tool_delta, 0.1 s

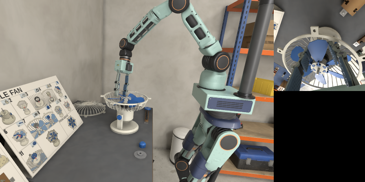R -74 267 924, -6 96 -28, 68 24 69, 50. Base. Camera 449, 2 26 97, 100 -7 0

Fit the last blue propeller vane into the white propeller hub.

R500500503500500500490 B500500500
